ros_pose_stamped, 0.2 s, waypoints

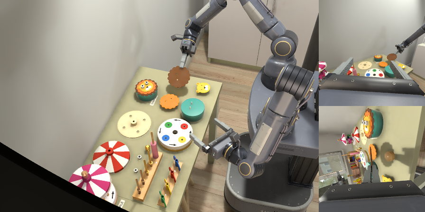R 529 -123 109, 9 89 -45, -4 -45 -89, 2. L 328 369 284, 79 -60 -7, -61 -79 -12, 110. Camera 210 1127 1336, 23 -61 -76, -96 -25 -8
right_pose: {position: {x: 0.5285, y: -0.1228, z: 0.1088}, orientation: {x: -0.852, y: 0.042, z: -0.027, w: 0.521}}
right_gripper: {position: 0.0021}
left_pose: {position: {x: 0.3284, y: 0.3693, z: 0.2838}, orientation: {x: 0.678, y: -0.274, z: 0.658, w: 0.178}}
left_gripper: {position: 0.1100}

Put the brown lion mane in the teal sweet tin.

right_pose: {position: {x: 0.4979, y: -0.0828, z: 0.1149}, orientation: {x: -0.822, y: 0.075, z: -0.053, w: 0.562}}
right_gripper: {position: 0.0000}
left_pose: {position: {x: 0.3283, y: 0.3693, z: 0.2838}, orientation: {x: 0.678, y: -0.274, z: 0.658, w: 0.178}}
